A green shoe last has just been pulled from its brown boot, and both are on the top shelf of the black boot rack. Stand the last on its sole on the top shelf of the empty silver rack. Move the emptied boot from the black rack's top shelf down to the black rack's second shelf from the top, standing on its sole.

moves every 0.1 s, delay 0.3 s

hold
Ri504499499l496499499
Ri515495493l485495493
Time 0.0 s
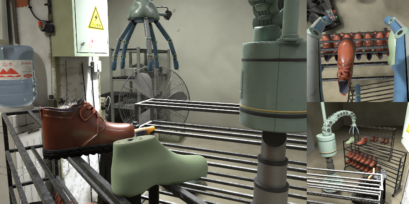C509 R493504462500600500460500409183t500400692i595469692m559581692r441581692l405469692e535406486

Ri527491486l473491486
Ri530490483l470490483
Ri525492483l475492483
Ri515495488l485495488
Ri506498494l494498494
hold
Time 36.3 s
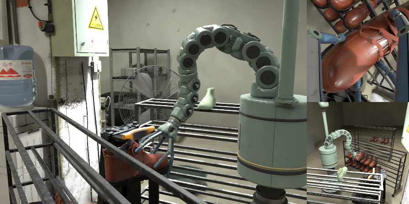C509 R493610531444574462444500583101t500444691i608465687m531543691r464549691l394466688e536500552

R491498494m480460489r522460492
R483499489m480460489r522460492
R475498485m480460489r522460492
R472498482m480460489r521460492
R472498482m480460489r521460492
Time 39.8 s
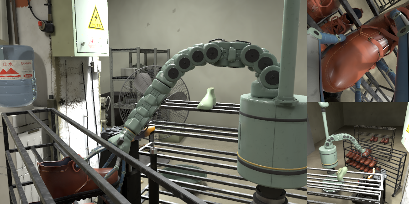C509 R443612497442572461443499582101t500444691i608465687m532543691r464549691l394466688e518513534

Rm484458489r517459492
R500500500500500499500t500539491i496501502m486472494r514472496l502501501
Rt500512499i499500501m497491499r504491500l501500500
Rt500499500i499500500m500501500r500501500l500500501
Rt500499500i499500500l500500501
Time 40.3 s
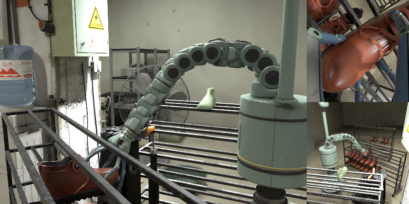C509 R443612497442572461443499582101t500444691i608465687m532543691r464549691l394466688e518513534

Rt500499500m501501500r499501500l501500500
Rt500498500m501501500r499501500l500500499
Rt500494500i505498498m505506500r497504500l495498497
Rt500489500i520493488m508511500r493509500l482494489
Rt500490500i518494489m507510500l481494488
R500501500i519494485r498503500l483494488
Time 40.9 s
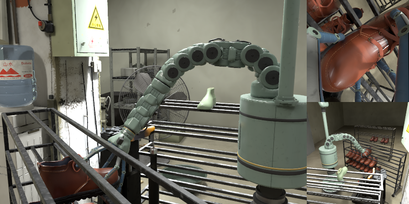C509 R443612497443572461443499582108t500440691i608465686m533546691r463552691l393465687e517512534

Ri512496490r501499500l488496491
Rr502498500l490497492
R502499501t500499500i503499497m501502500r500499500
R507498504t500493500i501500499m504506500r496505500l497499497
R513498508t500488500m507510500r493509500
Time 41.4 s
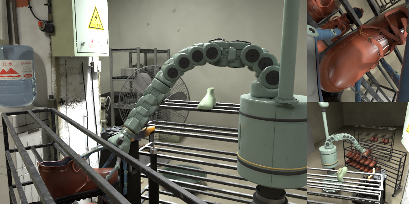C509 R443612497443572461443499582132t500429691i632457671m542557692r457560691l370458672e517513534

R516497510
R519497511
R523498514
R525497517
R531498519
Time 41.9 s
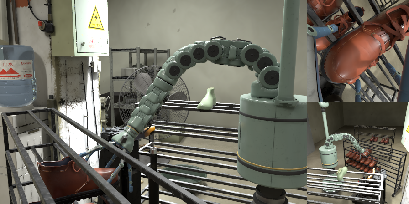C509 R447611500442572461444499583153t500417691i638455666m548567692r452567692l362455666e519510536

R535498521
R536496523
R538496523
R539493523
R538489523
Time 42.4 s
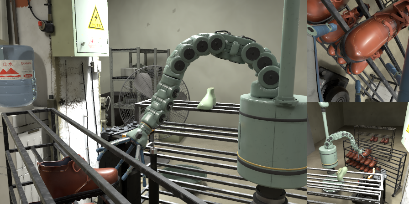C509 R461609510442572462444499583155t500416691i638455666m549567692r451567691l362455666e525504539

R537490523
R533490520
R524491515
R517496509
R508498504
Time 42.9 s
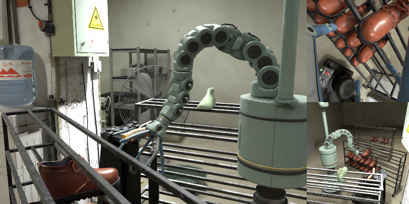C509 R479605522442572462444499583155t500416691i638455666m549567692r451567691l362455666e532497545

hold
hold
hold
hold
hold
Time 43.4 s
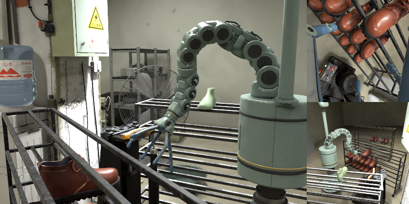C509 R489602528443572461444499583155t500416691i638455666m549567692r451567691l362455666e535494548

hold
hold
hold
hold
hold
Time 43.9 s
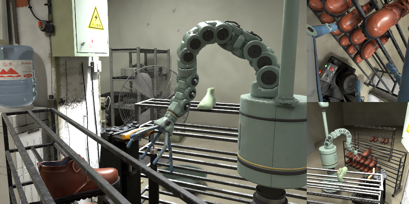C509 R489602528443572461443499582155t500416691i638455666m549567692r451567691l362455666e535494549

hold
hold
hold
hold
hold
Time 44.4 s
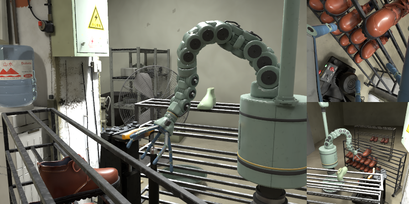C509 R489602528443572461443499583155t500416691i638455666m549567692r451567691l362455666e535494549

done
